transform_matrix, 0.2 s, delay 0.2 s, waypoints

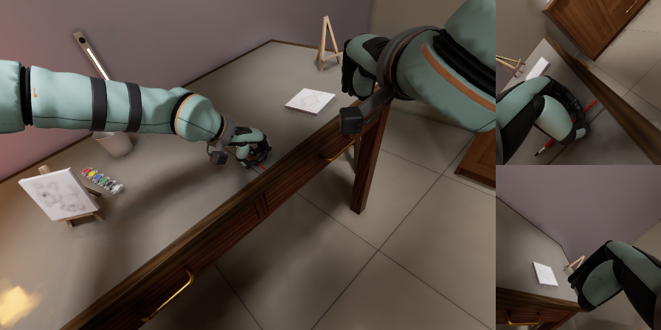R 663 83 169, 45 27 -85, 73 44 53, 0, tips 18 37 67, 14 40 105, 5 37 62. L 629 253 -3, -2 -3 -100, -87 49 0, 0, tips 15 -32 90, 16 -44 91, 5 -36 58. Camera 310 44 364, 58 43 -69, 41 -89 -20
right matrix: -0.520 0.725 0.452 0.663 0.854 0.444 0.271 0.083 -0.004 0.527 -0.850 0.169; gripper: 0.000; thumb: 0.018 0.037 0.067; index: 0.014 0.040 0.105; middle: 0.005 0.037 0.062
left matrix: -0.489 -0.872 -0.020 0.629 -0.871 0.490 -0.026 0.253 0.033 0.004 -0.999 -0.003; gripper: 0.000; thumb: 0.015 -0.032 0.090; index: 0.016 -0.044 0.091; middle: 0.005 -0.036 0.058

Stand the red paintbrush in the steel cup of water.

right matrix: -0.520 0.723 0.454 0.663 0.854 0.444 0.270 0.083 -0.006 0.529 -0.849 0.169; thumb: 0.019 0.037 0.068; middle: 0.005 0.036 0.062
left matrix: -0.489 -0.872 -0.017 0.628 -0.871 0.490 -0.032 0.253 0.036 -0.001 -0.999 0.002; thumb: 0.015 -0.035 0.088; index: 0.016 -0.040 0.090; middle: 0.005 -0.036 0.055
